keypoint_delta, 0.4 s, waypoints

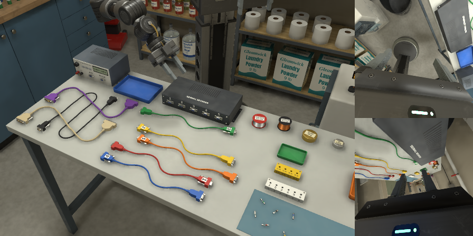R -19 697 1035, 57 69 -45, 71 -13 69, 41. L 281 525 1212, 0 100 0, -96 0 -27, 110. Camera 861, -2 67 75, 100 3 0

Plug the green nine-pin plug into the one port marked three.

R657500370460544543437562563 L501500500500500500500500500
